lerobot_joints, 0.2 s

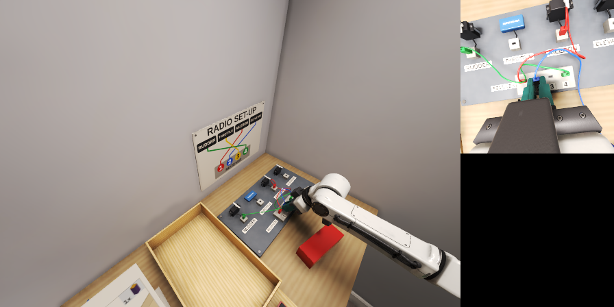R joints 125 51 -114 117 45 -62 0, 640 -327 54, 48 1 -87, 3 -100 0, 12. Torso joints 520. Base. Head -45 38. Camera 504 134 654, 56 -55 -61, -70 -71 0
{"j1.pos": 124.7, "j2.pos": 50.5, "j3.pos": -114.4, "j4.pos": 117.5, "j5.pos": 44.6, "j6.pos": -61.6, "j7.pos": -0.1, "grip.pos": 13, "t1.pos": 520.1, "forward.pos": 0.0, "left.pos": 0.0, "turn_left.pos": 0.0, "pan.pos": -44.6, "tilt.pos": 37.9}

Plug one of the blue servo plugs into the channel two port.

{"j1.pos": 124.9, "j2.pos": 50.3, "j3.pos": -114.7, "j4.pos": 117.3, "j5.pos": 44.4, "j6.pos": -61.5, "j7.pos": -0.2, "grip.pos": 0, "t1.pos": 520.0, "forward.pos": 0.1, "left.pos": -0.1, "turn_left.pos": 0.0, "pan.pos": -44.4, "tilt.pos": 38.0}
